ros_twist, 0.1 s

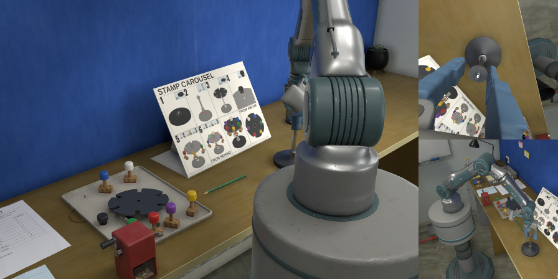R 501 -386 143, 0 0 -100, -80 60 0, 45. Base. Camera -465 636 755, 74 -52 -43, -58 -81 -1

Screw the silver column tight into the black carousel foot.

twist: {linear: {x: 0.004, y: -0.002, z: 0.003}, angular: {x: 0.03, y: -0.05, z: 0.05}}
gripper: {position: 0.045}
cmd_vel: {linear: {x: 0.000, y: 0.000}, angular: {z: 0.00}}
